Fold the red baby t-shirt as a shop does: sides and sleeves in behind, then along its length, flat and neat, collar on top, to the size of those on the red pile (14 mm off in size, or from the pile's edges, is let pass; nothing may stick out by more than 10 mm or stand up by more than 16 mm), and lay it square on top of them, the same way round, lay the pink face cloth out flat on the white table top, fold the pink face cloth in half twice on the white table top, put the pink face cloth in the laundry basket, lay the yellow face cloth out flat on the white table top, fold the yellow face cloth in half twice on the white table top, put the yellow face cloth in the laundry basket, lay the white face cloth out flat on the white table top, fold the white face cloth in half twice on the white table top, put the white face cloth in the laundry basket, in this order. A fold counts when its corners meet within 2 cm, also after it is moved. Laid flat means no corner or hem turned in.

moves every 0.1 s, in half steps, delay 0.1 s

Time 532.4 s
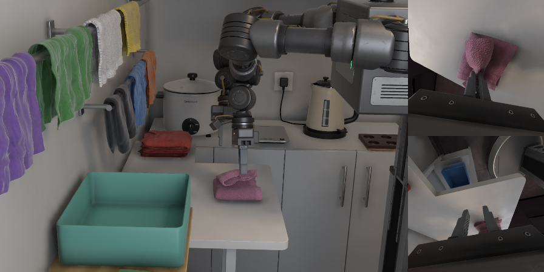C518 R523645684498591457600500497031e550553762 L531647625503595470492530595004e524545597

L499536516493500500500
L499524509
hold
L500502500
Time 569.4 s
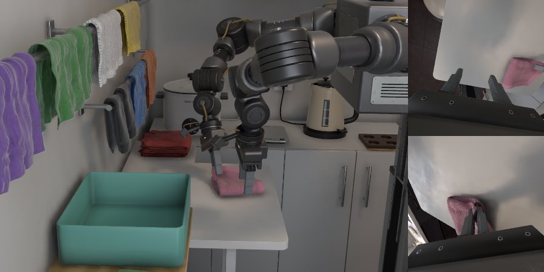C518 R514653641516588455471548583007e527559720 L529636578498598521489479597060e538543508

R506454480508500503500
R509458477508500503500e489458473
R509462470508500503500
R511464466510500502500
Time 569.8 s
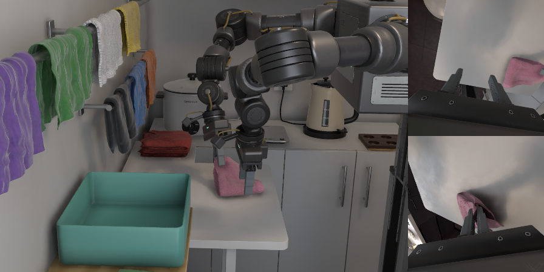C518 R516644637514590460470543585007e525552717 L529636578498598521489479597060e538543508

R513468460510498502500
R514472459508500503500
R516478455508500503500
R515482454508500503500
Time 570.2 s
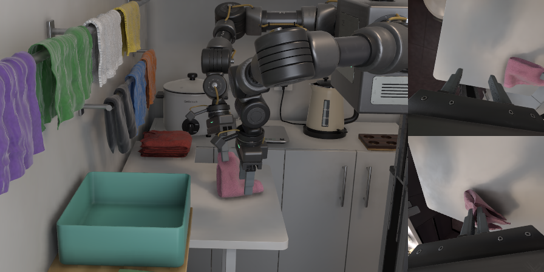C518 R518638629512593465469537588007e524546708 L529636578498598521489479597060e538543508

R517488451510500502500
R516492453508500503500
R511494466506500502500
hold
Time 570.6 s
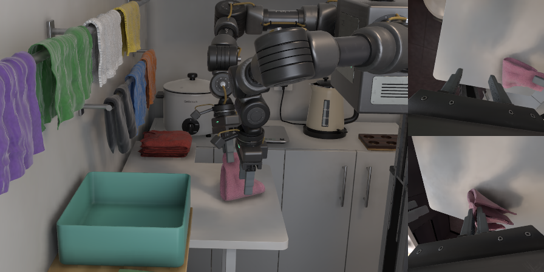C518 R521636620511595470469532590007e523543697 L529636578498598521489479597060e538543509

hold
hold
hold
hold
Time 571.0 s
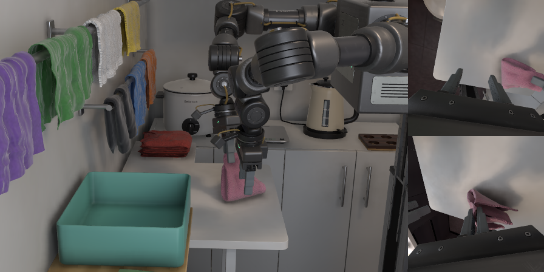C518 R521636620511595471469531590007e523543695 L529636578498598521489479597060e538543508

hold
hold
hold
R496502517496500499500
